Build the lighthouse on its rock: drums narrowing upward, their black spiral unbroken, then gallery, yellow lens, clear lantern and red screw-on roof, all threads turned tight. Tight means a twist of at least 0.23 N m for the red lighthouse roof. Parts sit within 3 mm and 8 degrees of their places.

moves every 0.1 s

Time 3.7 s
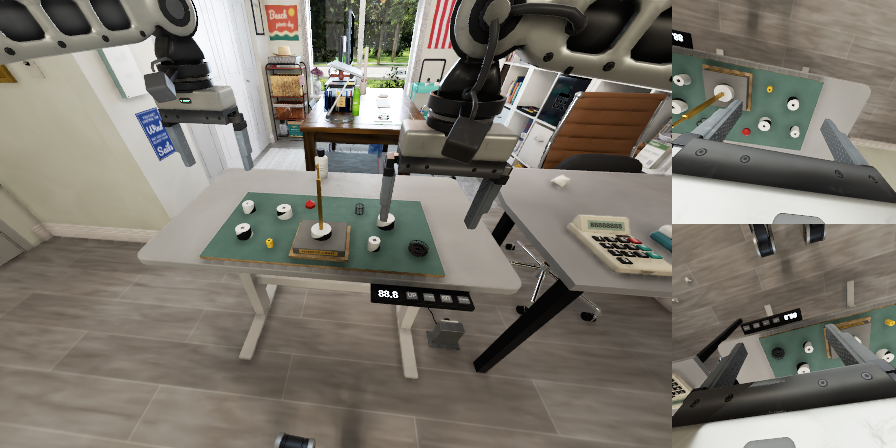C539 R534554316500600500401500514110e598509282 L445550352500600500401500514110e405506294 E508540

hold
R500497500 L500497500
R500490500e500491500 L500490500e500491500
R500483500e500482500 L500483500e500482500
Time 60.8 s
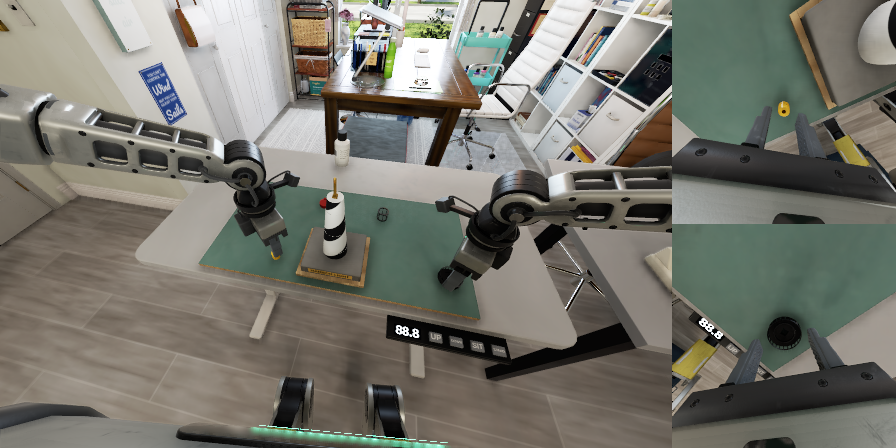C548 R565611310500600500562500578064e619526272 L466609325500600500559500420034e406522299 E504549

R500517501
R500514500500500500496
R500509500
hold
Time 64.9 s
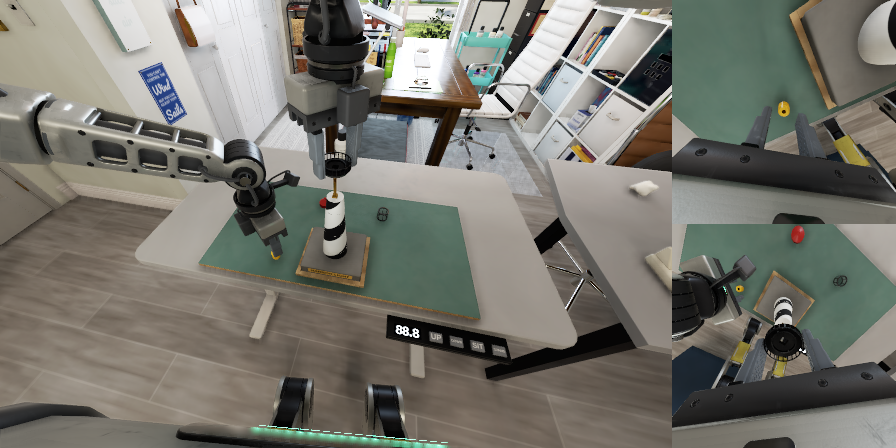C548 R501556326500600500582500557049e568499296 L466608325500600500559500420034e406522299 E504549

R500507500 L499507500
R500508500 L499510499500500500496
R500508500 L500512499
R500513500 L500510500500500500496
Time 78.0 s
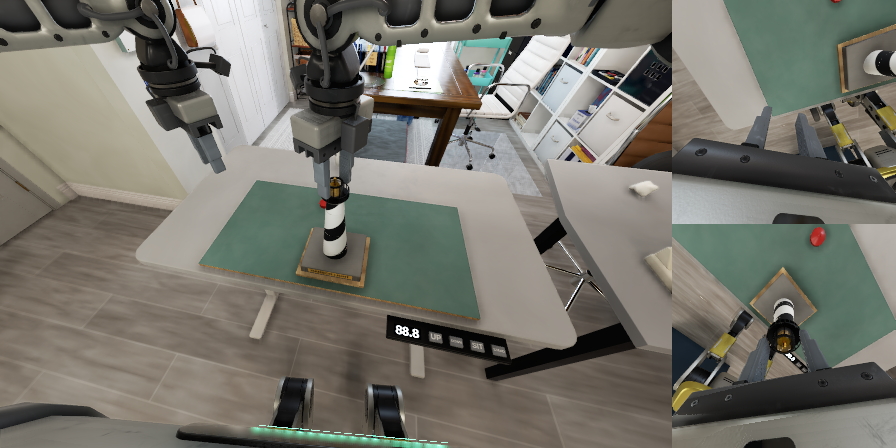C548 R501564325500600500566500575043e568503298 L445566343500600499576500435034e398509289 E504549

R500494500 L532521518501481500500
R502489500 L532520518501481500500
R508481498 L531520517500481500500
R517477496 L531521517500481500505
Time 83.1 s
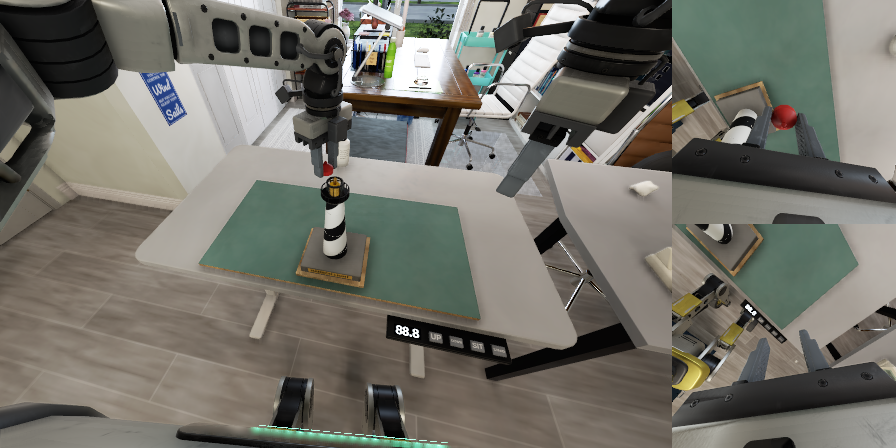C548 R560550311500600500566500575043e617506267 L496576355500600501564500577033e443510309 E504549

L503461480499482500500
L504463479499483500500
L505466475500483500500
L505471471500482500500
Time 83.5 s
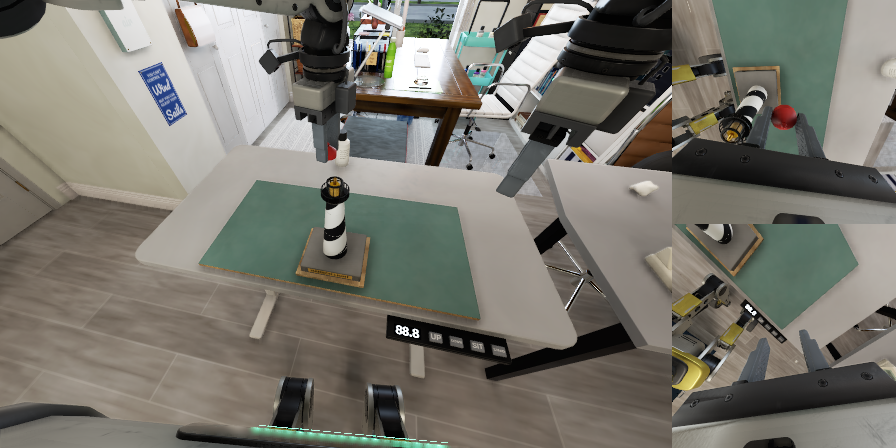C548 R560550311500600500566500575043e617506267 L498562346500600500544500590033e439498304 E504549

L505479468500483500500
L505487466499484500500
L505494467499486500500
L505499471500489500500
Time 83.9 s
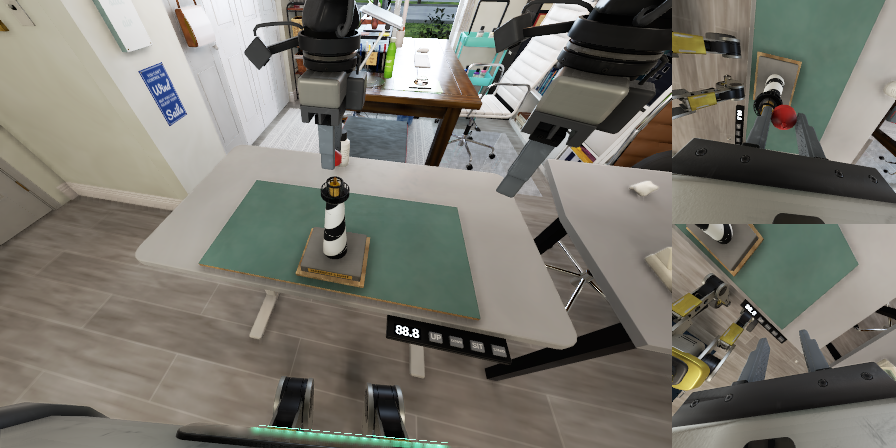C548 R560550311500600500566500575043e617506267 L500555330500600500520500598033e436490299 E504549

L504501479500493500500
L502502487499496500500
L501502494
L500500498
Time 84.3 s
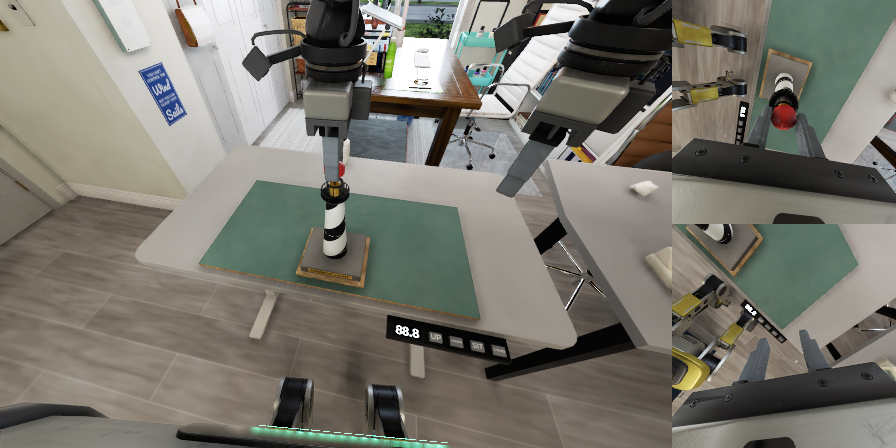C548 R560550311500600500566500575043e617506267 L501556325500600500515500599033e436488297 E504549

hold
L500500500
hold
L501502500
L501504500
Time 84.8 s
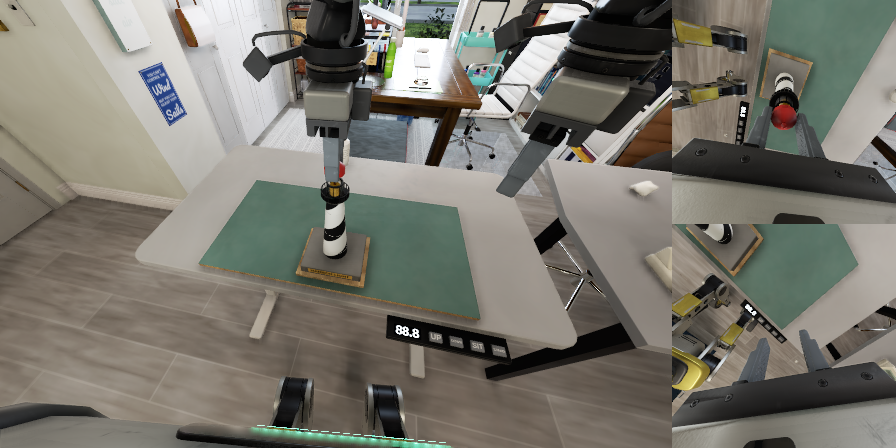C548 R560550311500600501566500575043e617506267 L501557325500600500515500599033e436488297 E504549

L500504500
L500503500
L500503500
L500505500
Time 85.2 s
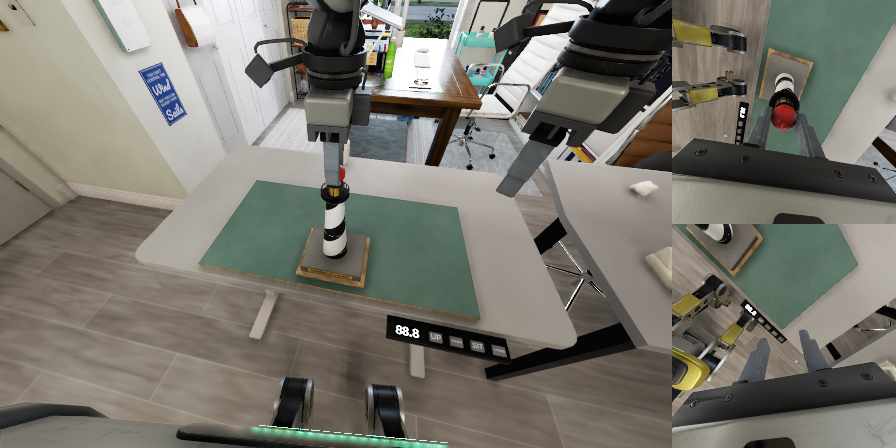C548 R560550311500600501566500575043e617506267 L501558325500600500515500599033e436489298 E504549

L500506500
L500506499
L500504499
L500502500
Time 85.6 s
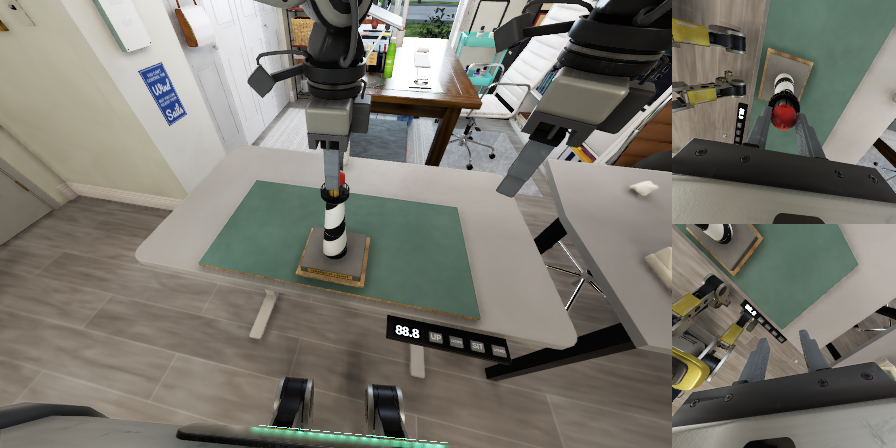C548 R560550311500600500566500575043e617506267 L501560325500600500515500599033e436489298 E504549

hold
hold
hold
L500501499500522500492e498503501
L500501499500544500500
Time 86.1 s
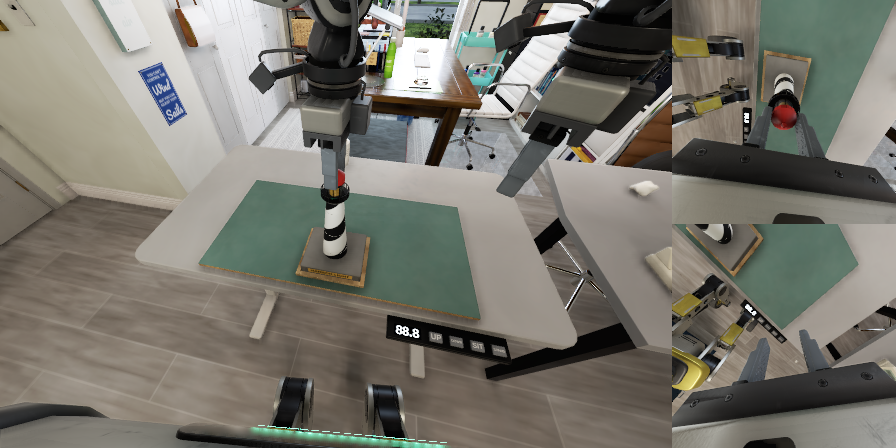C548 R560550311500600500566500575043e617505267 L501560325500600500536500593033e436490298 E504549

L500501499500552500500
L500501499500553500500
L500501499500553500500
L500501499500554500500
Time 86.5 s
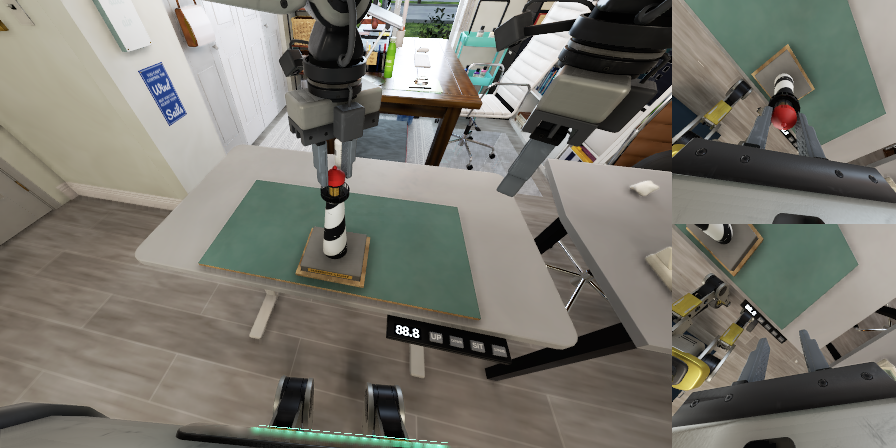C548 R560550311500600501566500575043e617505267 L501560325500600500591500541033e434495301 E504549

L500501499500554500500
L500501499499553500500e497510505
L500501499499553500500
L500501499500553500500
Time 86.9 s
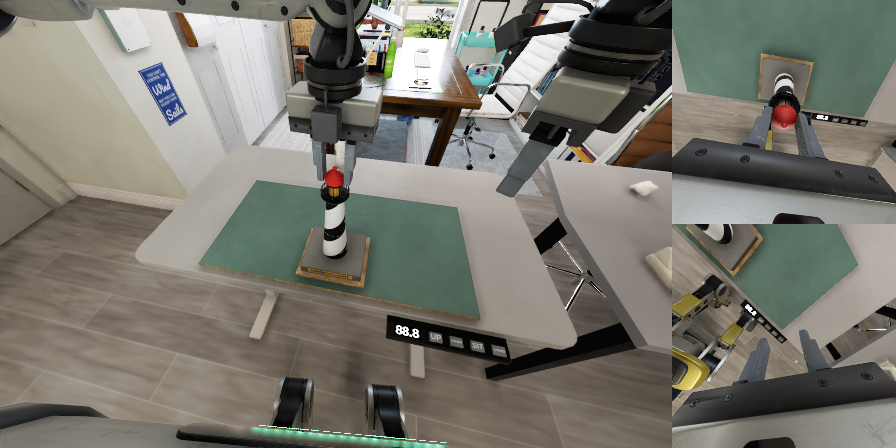C548 R560550311500600501566500575043e617506267 L501560325500600500596500473033e432500304 E504549

L500501499500553500500
L500501499500554500500
L500501499500554500500
L500501499500553500500e499508503
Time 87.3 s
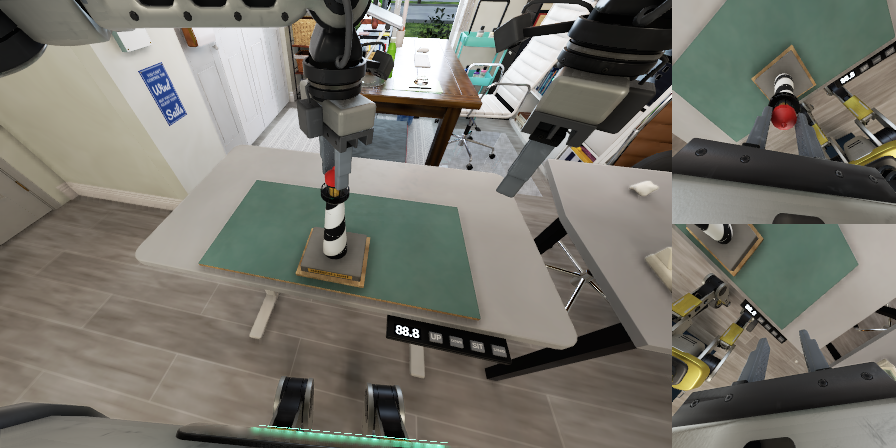C548 R560550311500600500566500575043e617506267 L501560325500600500548500412033e432505306 E504549

L500501499500553500500
L500501499500553500500
L500500499500553500500
L500500499500553500500
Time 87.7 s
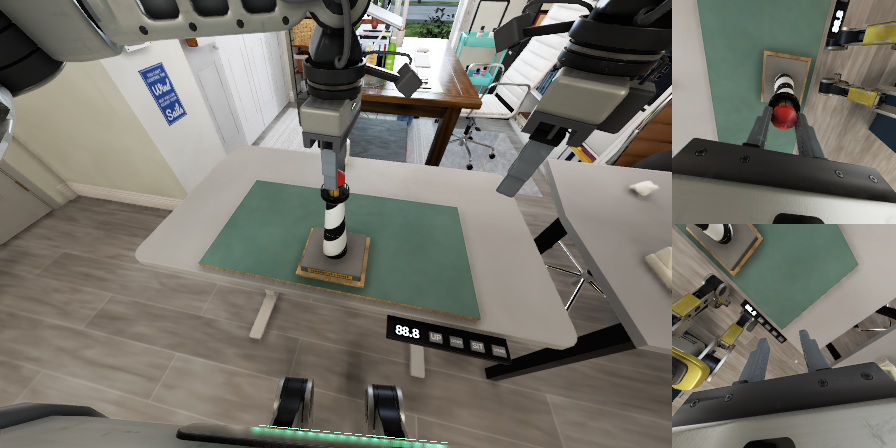C548 R560550311500600500566500575043e617506267 L501560325500600500472500404033e431509307 E504549

L500500499500553500500
L500500499500554500500e500506502
L500500499500554500500
L500500499500553500500
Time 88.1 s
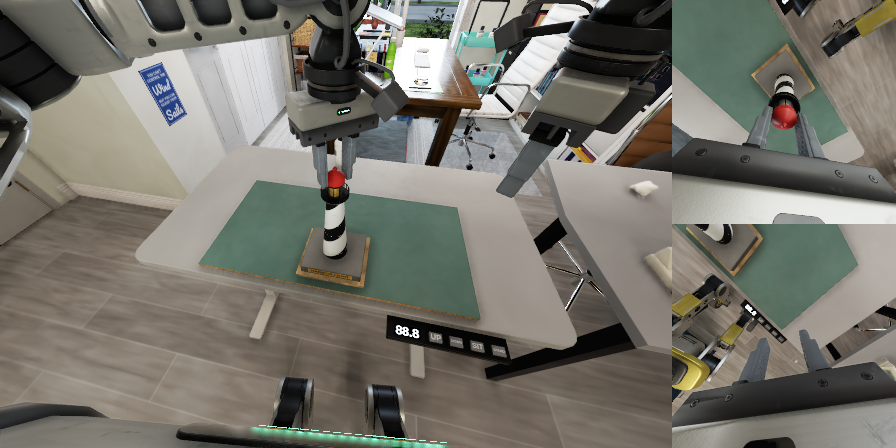C548 R560550311500600501566500575043e617506267 L501561325500600500412500453033e431512308 E504549

L500500499500553500500
L500500499500553500500
L500500499500553500500
L500500499500554500500e501504501
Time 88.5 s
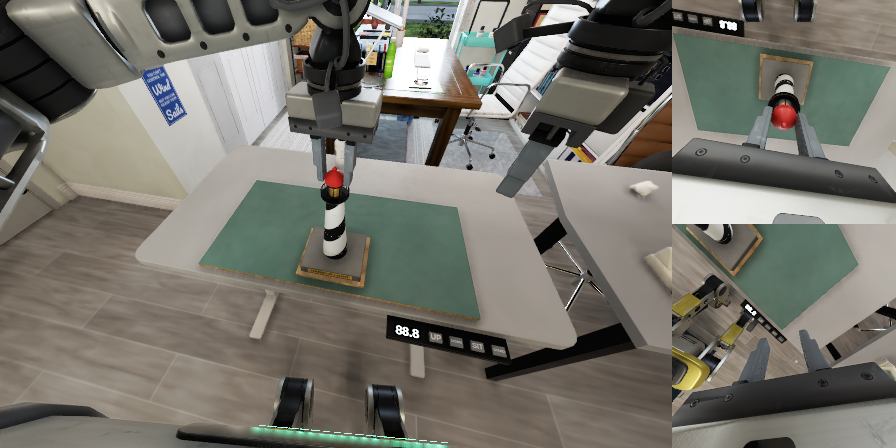C548 R560550311500600500566500575043e617506267 L501561325500600500404500529033e432516309 E504549

L500500499500554500500
L500500499500549500500
L500500499500531500500
L500500499500512500500
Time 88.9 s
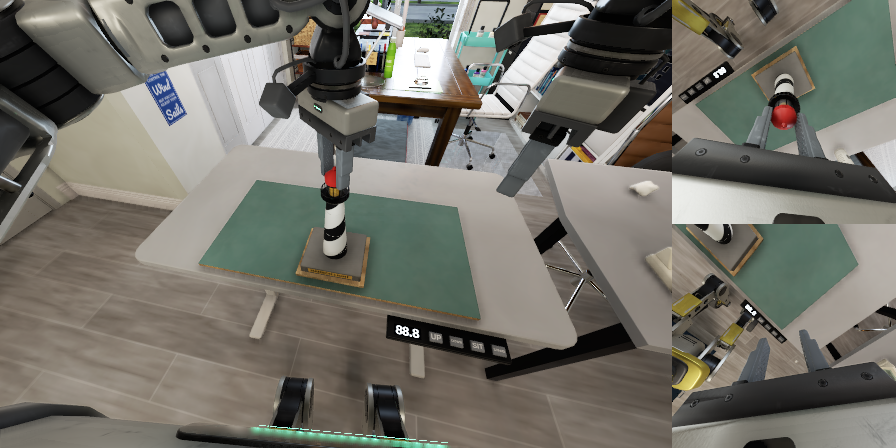C548 R560550311500600500566500575043e617506267 L501560325500600500443500582033e432517309 E504549

hold
hold
L500500499500500500510
L500500499500500500509
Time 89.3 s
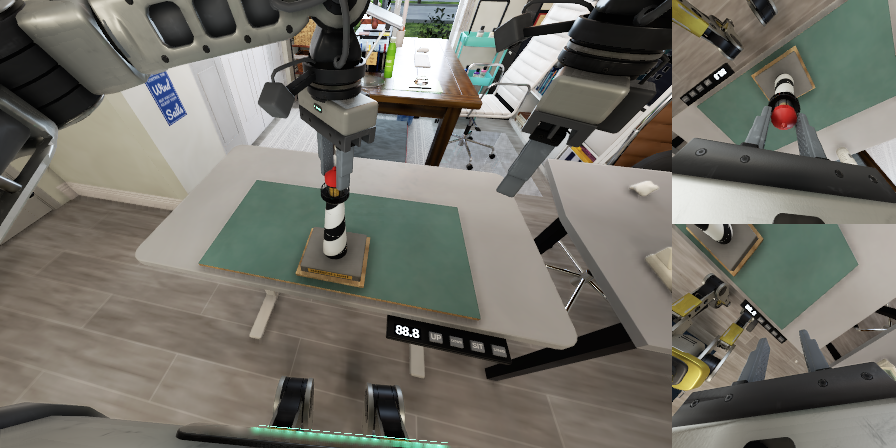C548 R560550311500600501566500575043e617506267 L501560325500600500444500583043e432518309 E504549

hold
hold
L500500501500496500500
L500500501500477500500
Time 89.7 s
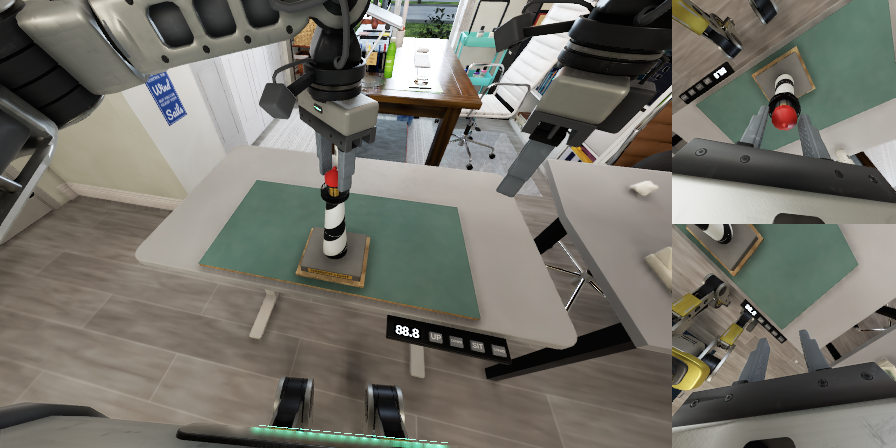C548 R560550311500600501566500575043e617506267 L501560325500600500439500579042e432518309 E504549

L500500500500457500500
L500500500500447500500e499491498
L500500500500445500500
L500500500500445500500
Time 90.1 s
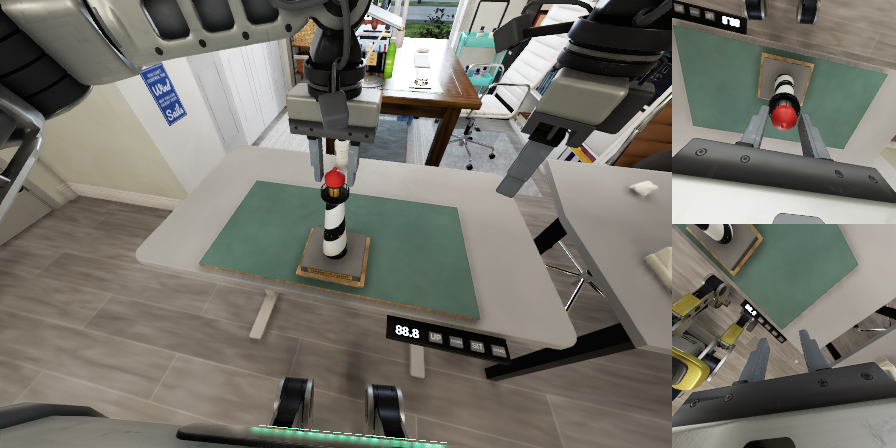C548 R560550311500600501566500575043e617506267 L501561325500600500401500513042e432515309 E504549

R500500500 L499500500500445500500
L500499501500445500500
L500500500500445500500
L500501500500445500500e500490497
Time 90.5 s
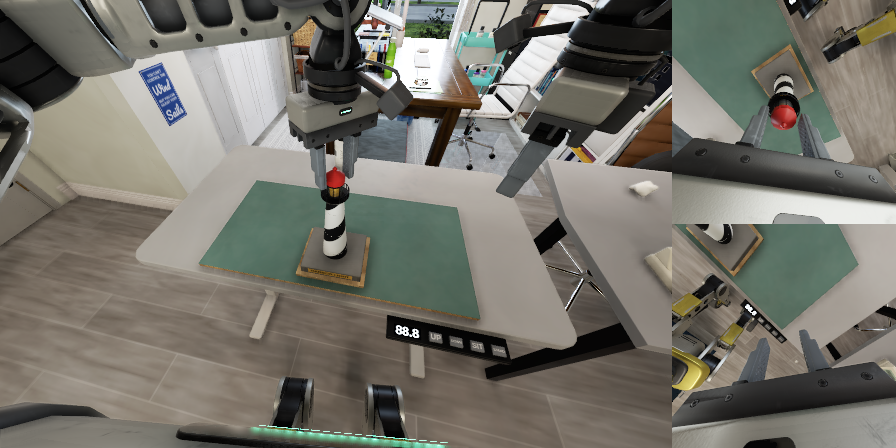C548 R560550311500600500566500575043e617506267 L501561325500600500423500436042e431513308 E504549

L500500500500445500500
L500499500500445500500
L500500500500445500500
L500500500500445500500
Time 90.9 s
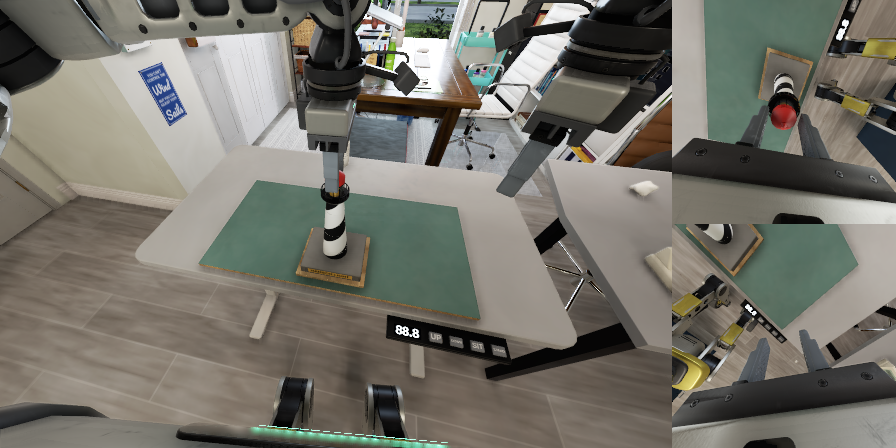C548 R560550311500600501566500575043e617506267 L501561325500600500495500400042e431509307 E504549

L500500500500445500500
L500500500500445500500e501489496
L500500500500445500500
L500499500500446500500
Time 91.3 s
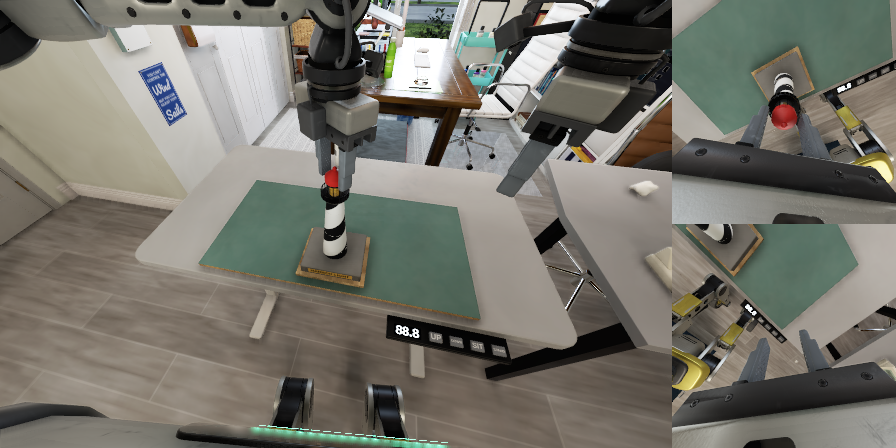C548 R560550311500600501566500575043e617506267 L501561325500600500562500422042e432504305 E504549

L500500500500446500500
L500501500500445500500e503487495
L500500499500445500500
L500499500500445500500
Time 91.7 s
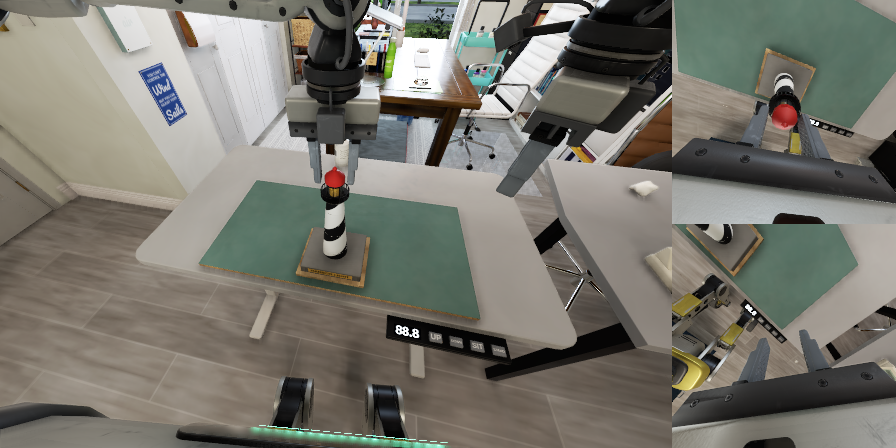C548 R560550311500600501566500575043e617506267 L501561325500600500600500502042e432499303 E504549

L500500500500445500500
L500500500500445500500
L500500500500445500500
L500500500500445500500
